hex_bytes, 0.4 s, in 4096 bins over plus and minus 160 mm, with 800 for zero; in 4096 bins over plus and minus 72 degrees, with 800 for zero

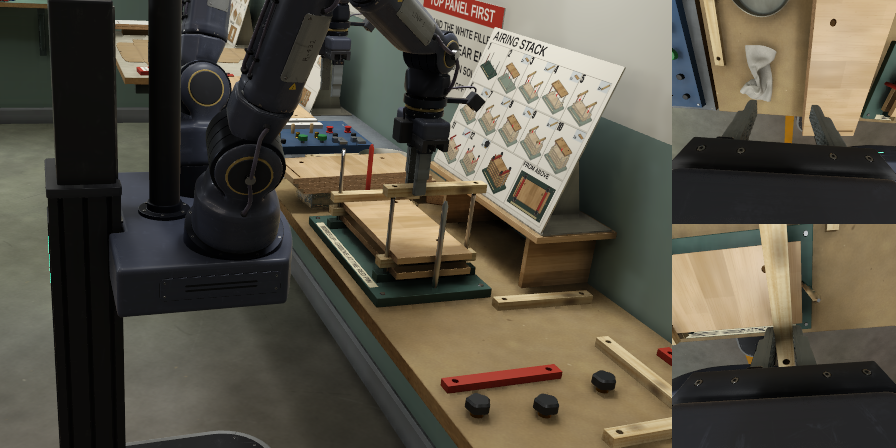R 165 417 1286, 0 100 0, 33 0 -95, 21. L 16 379 1839, 1 100 0, 32 -1 -95, 66. Base. Camera 606, 3 36 93, 100 -8 0

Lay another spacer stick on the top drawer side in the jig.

806800AF7800800800FE4800800800800800800666800800800
